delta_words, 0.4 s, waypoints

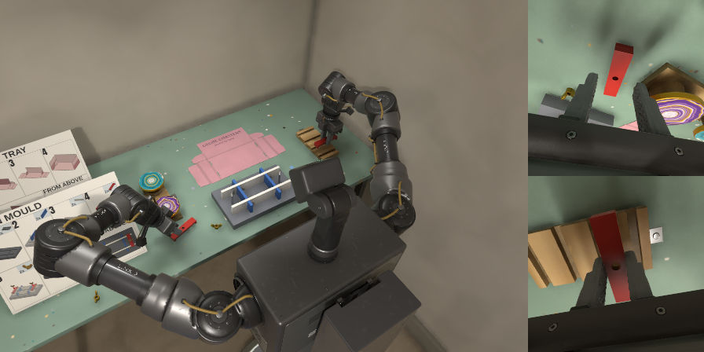R 295 1128 1208, 0 100 0, 55 0 -84, 23. L -267 1131 761, 27 91 32, -77 0 63, 43. Base. Camera 1197, 3 75 66, 100 -3 0

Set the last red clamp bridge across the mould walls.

R right 0 close 23 L right 13 down 49 away 21 tipaway 0 B500500500
